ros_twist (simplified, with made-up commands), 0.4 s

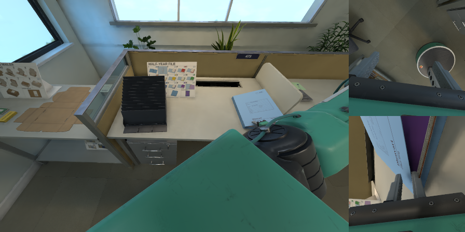R 201 -780 56, 67 -51 -54, -60 4 -80, 20. L 481 536 434, 0 0 -100, 0 -100 0, 110. Base. Head -34 50. Camera 116 -44 721, 53 -36 -77, -56 -83 0

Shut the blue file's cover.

right_twist: {linear: {x: -0.005, y: -0.007, z: -0.046}, angular: {x: 0.52, y: -0.28, z: -0.40}}
right_gripper: {position: 0.020}
left_twist: {linear: {x: 0.000, y: 0.000, z: 0.000}, angular: {x: 0.00, y: 0.00, z: 0.00}}
left_gripper: {position: 0.110}
cmd_vel: {linear: {x: 0.000, y: 0.000}, angular: {z: 0.000}}
head: {pan: 0.00, tilt: 0.00}
